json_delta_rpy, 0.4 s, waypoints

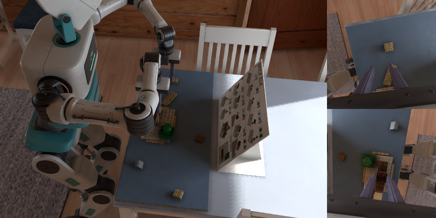R 374 -18 142, 1 0 -100, -99 12 -1, 30. L 419 235 84, 0 0 -100, 99 -12 0, 45. Base. Camera 438 -1028 1224, -1 68 -73, 100 3 1

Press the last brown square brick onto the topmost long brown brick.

{"right": {"position": {"x": -0.1, "y": 0.9, "z": -6.5}, "rotation": {"roll": 0.0, "pitch": 0.0, "yaw": -0.2}, "grip": 0.16}, "left": {"rotation": {"roll": 0.0, "pitch": 0.0, "yaw": 0.1}}}
